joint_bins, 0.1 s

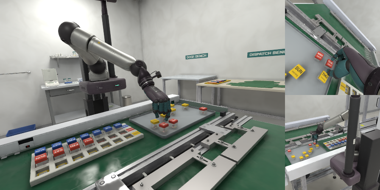R joints 37 65 59 96 -105 37 69, 638 48 65, -1 0 -100, 100 8 -1, 21, tips 15 22 125, 15 72 126, 6 44 74, -10 40 66, -21 39 59. Torso joints 751. Base. Camera 1067 -345 286, -80 56 -21, 59 81 -8

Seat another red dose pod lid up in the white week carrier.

122 129 128 124 129 129 128 56 128 128 128 128 128 128 128 128 128 128 128 128 128 128 128 128 128 128 128
